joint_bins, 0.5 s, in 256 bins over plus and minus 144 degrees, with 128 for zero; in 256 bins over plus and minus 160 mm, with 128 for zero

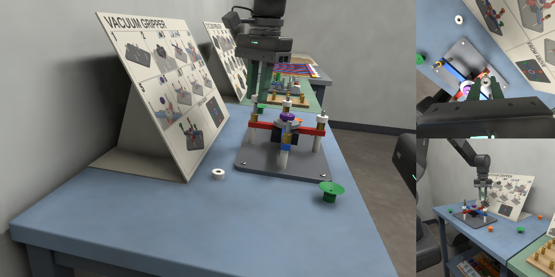R joints -18 33 93 0 54 -39, 513 80 122, 0 0 -100, 84 -54 0, 22. Torso joints 469. Camera 426 703 257, 27 -89 -36, -95 -31 5

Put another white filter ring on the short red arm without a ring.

128 130 129 128 125 128 32 128
